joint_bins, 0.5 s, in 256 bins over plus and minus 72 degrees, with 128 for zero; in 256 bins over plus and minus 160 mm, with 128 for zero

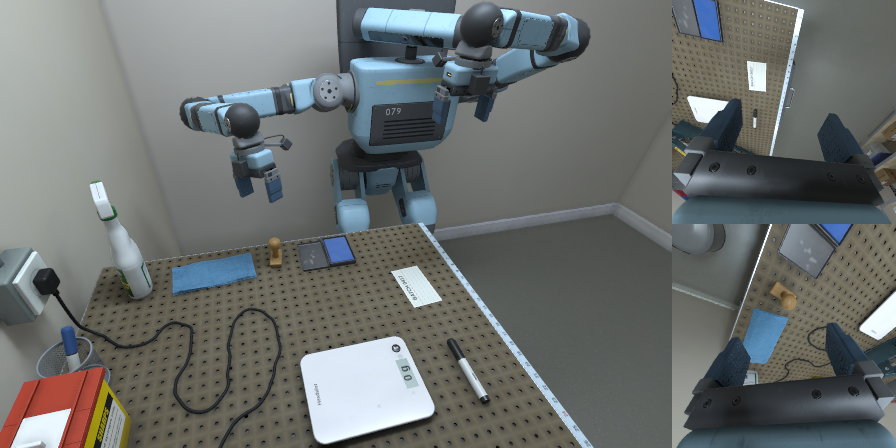R joints 23 85 -9 112 -88 91 -107, 482 -549 195, 20 11 -97, 74 63 22, 94. L joints 120 -1 -94 68 -61 97 -111, 573 -103 387, 0 0 -100, 0 100 0, 94. Torso joints 279. Camera 1247 -561 651, -78 21 -59, 25 97 2

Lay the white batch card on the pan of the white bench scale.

152 97 99 118 98 126 171 255 128 128 128 128 128 128 128 255 129
